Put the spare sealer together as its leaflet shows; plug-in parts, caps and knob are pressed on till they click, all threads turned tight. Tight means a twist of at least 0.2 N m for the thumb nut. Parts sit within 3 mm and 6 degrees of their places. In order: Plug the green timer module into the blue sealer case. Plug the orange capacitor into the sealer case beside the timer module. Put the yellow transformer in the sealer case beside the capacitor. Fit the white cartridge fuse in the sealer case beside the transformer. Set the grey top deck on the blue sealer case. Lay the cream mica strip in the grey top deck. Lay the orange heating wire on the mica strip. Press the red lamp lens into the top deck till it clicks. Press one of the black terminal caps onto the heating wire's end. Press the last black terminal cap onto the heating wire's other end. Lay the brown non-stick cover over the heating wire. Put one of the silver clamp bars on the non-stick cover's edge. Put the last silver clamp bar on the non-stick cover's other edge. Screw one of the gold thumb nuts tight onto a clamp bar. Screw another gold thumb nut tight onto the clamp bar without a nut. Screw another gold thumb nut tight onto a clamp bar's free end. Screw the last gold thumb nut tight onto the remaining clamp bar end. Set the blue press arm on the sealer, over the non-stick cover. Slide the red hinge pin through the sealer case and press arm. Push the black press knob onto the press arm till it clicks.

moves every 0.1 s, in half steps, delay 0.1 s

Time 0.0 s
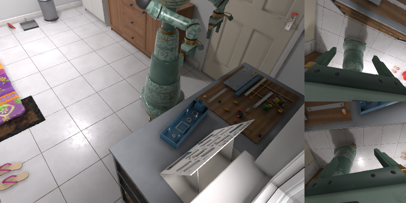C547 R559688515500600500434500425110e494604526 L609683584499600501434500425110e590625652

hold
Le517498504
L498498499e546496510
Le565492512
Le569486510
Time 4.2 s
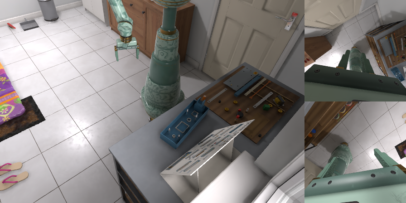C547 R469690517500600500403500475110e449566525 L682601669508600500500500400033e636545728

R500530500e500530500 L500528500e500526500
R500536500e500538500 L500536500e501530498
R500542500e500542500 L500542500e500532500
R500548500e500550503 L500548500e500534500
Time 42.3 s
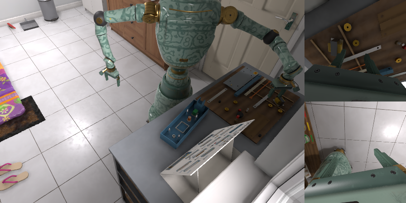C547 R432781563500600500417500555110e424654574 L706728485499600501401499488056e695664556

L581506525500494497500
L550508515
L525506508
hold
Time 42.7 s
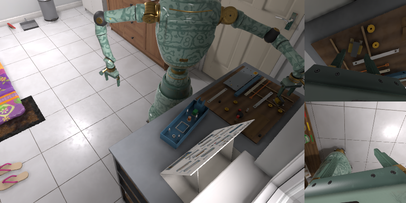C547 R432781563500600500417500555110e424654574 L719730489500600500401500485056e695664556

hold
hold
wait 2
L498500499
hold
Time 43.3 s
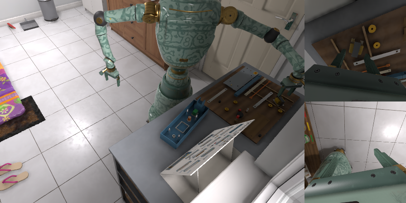C547 R431781563500600500417500555110e424654574 L719730489500600500401500485056e695664556

hold
L501498498
hold
hold
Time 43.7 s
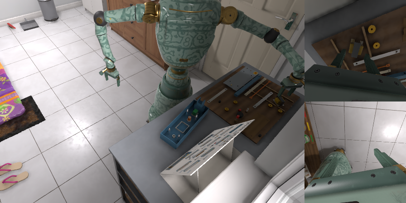C547 R431781563500600500417500555110e424654574 L719730489500600500401500485056e695664556

L497512500502500501500
L496528502
L497548500
L498558499
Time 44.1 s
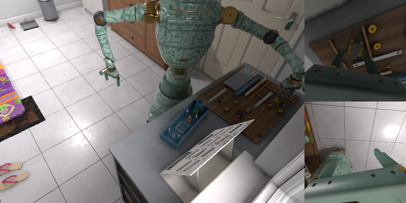C547 R431781563500600500417500555110e424654574 L718736489500600501401500485056e694667555

L500548500
L502528501
L499512502
hold
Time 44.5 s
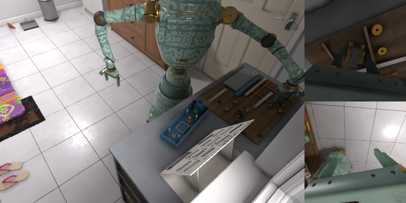C547 R432781563500600500417500555110e424654574 L718743489500600501401500485056e692671553

hold
L502500501500500500460
L502500501500500500460
L500500500500500500460
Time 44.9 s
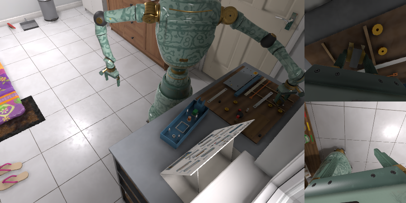C547 R431781563500600500417500555110e424654574 L718743489500600501401500485047e692671553

L500500500500500500490
L500500500500500500490
L500500500500500500490
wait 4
L500488500
L500474500
L500448500
L499430502
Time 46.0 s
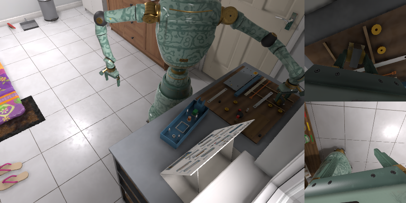C547 R432781563500600500417500555110e424654574 L718738489500600501401500485047e693668555

L502438501
L500456500
L500476500
L500488500
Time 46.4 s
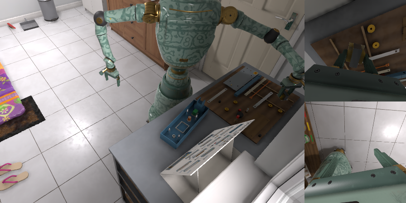C547 R432781563500600500417500555110e424654574 L718729489500600501401500485047e695664556

hold
hold
hold
B503495504
B509485511
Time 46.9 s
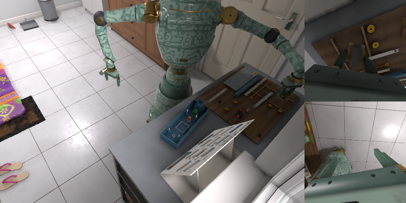C547 R431780562500600500417500555110e423654573 L718729489499600501401500485047e695664556

B516473518
B522464524
L494492498501500498500 B527458529
B531452534
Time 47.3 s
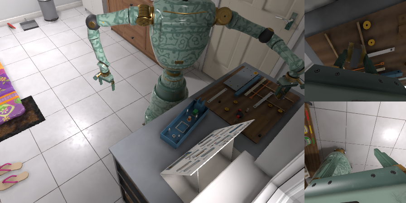C547 R419781544500600500413500549110e410654554 L710729491500600501402500478047e682664556

L500498500 B532449537
B532448536
B531450534
B528456531
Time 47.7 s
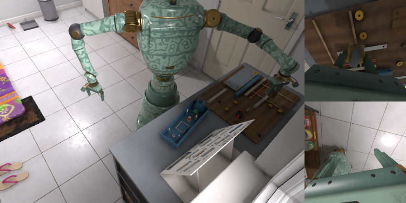C547 R403781514500600501408500540110e393654524 L697729492500600502405500468047e664664555

B524462527
B517472519
B511482512
hold
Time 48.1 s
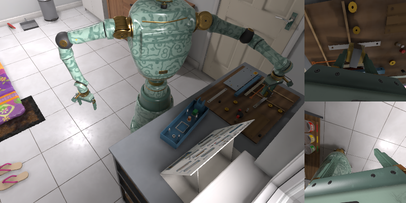C547 R395781496500600501406500534110e385654506 L691729493500600502408500462047e653664553

hold
hold
hold
hold
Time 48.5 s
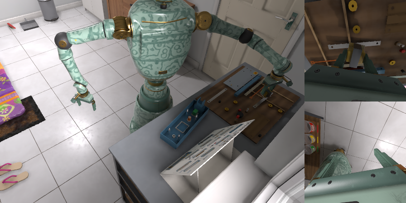C547 R395781496500600500406500534110e385654505 L691729493500600501408500462047e653664553

hold
hold
L484490494
L461484484
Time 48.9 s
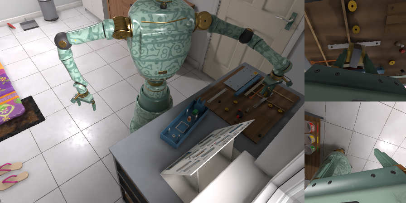C547 R395781496500600500406500534110e385654505 L690729493500600501408500462047e653664553

L432482473500506500500
L408482461500512500500
L395486455500516500500
L389486450499520502500
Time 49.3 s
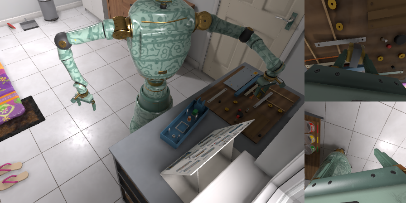C547 R395781496500600500406500534110e385654505 L672726485500600502405501469047e653663553

L386488450499526502500
L381488449499530502500
L384488449499530502500
L384488449500532500500
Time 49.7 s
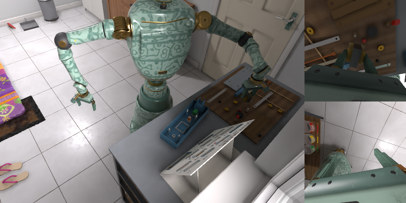C547 R395781496500600500406500534110e385654505 L647724474500600501401500489047e651669545

L386490450500534500500
L384490449500536503500
L384490449500536503500e461536424
L383490447499536502500
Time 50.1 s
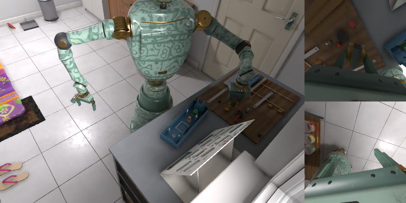C547 R395781496500600500406500534110e385654505 L623723463500600502401499515047e644676530

L383490447497536500500
L384490449500536500500
L386494450500534500500
L384496452499532502500e429518423
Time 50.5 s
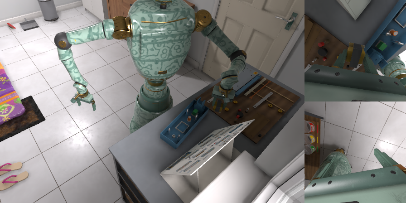C547 R395781496500600500406500534110e385654505 L598722451500600502409500541047e633680512

L382498452499530502500e419518425
L382502452499526502500e414512429
L386510453499522502500e407512439
L389524455499520502500
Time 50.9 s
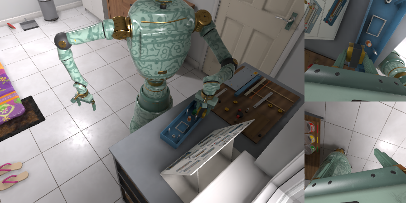C547 R395781496500600500406500534110e385654505 L572724440500600502419499558047e614683497

L403544464497512500500
L418558471
L444556483
L469540493499500502500
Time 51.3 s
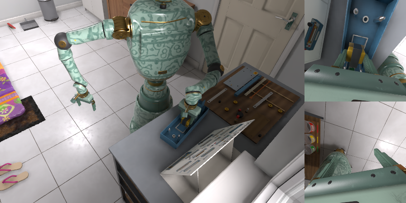C547 R395781496500600500406500534110e385654506 L555735434501600501422500563047e596687491

L488522498
hold
L502500501500500500500
hold
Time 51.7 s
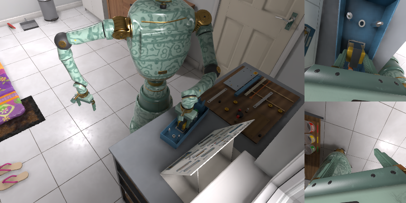C547 R395781496500600500406500534110e385654506 L553738433500600501422499563047e594689492

hold
hold
L502500501
L502506501501500498500
L502506501
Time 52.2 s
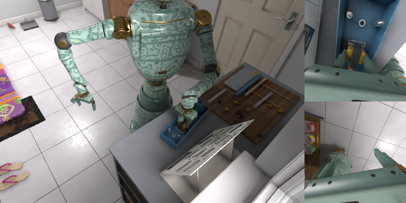C547 R395781496500600500406500534110e385654506 L553740433501600502422499563047e594689492

L500504500
L500504500
L498504499
L500508500
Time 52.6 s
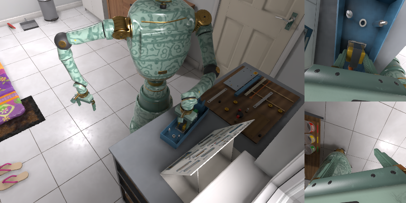C547 R395781496500600500406500534110e385654506 L553741433501600502422499563047e593689492

L502510501
L500506503
hold
hold
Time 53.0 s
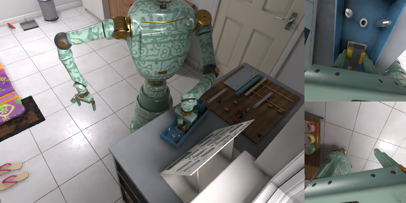C547 R395781496500600500406500534110e385654506 L553743433501600502422499563047e593690492

hold
L500498500500500500510
L500498500500500500509
hold
L502500501
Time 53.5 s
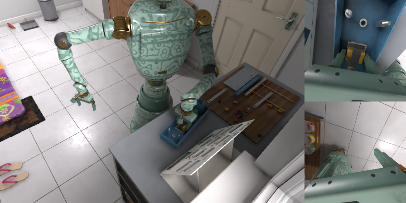C547 R395781496500600500406500534110e385654506 L553743433501600502422499563056e593690492

L502496501
L502484501
L502472501
L499464502
L510462503
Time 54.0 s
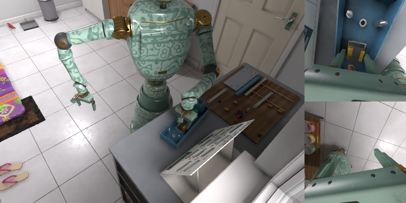C547 R395781496500600500406500534110e385654506 L554739433501600502422500563056e594688491

L529460509500502500500
L554462519498514499500
L579466526496532499500
L594474531496546499500e579506542
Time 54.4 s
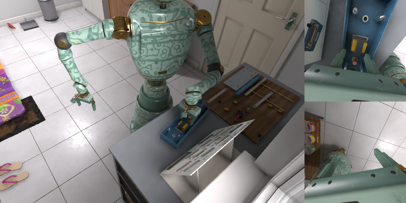C547 R395781496500600500406500534110e385654506 L562731436501600500427501569056e606687495

L598482532497556497500e573508550
L598486532495564496500e570506553
L591488528494564495500e561504552
L586492527495564493500e552506553
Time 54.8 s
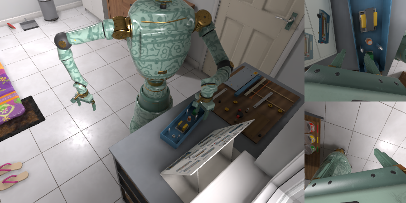C547 R395781496500600500406500534110e385654505 L582727442501600495463505593056e621688506

L582492526496564492500e545504552
L579494526495564491462
L579496524495564491500
L576498524495564491500
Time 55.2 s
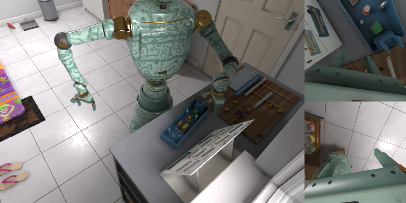C547 R395781496500600500406500534110e385654505 L600725448503599490511510599033e630689518

L576498524495564491500
L578498525496564489500e527500556
L578498525495562488500e524500553
L581500525495562488500e525496557
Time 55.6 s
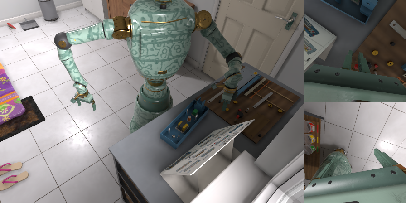C547 R395781496500600500406500534110e385654505 L617725453503599484556511582018e636689530

L586502527494564485500e525492557
L592504529496562483500e524488559
L598506532496560483500e521486559
L603512533496556486500e518486556
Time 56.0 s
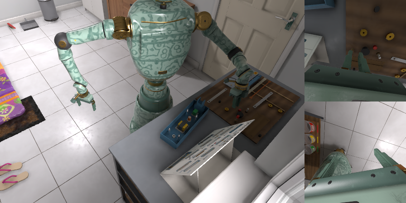C547 R395781496500600500406500534110e385654505 L636725459504598479588506548018e641686543

L601520534497544487500e513488547
L585524529499528492500e508494535
L557528519498512496500
L531524510
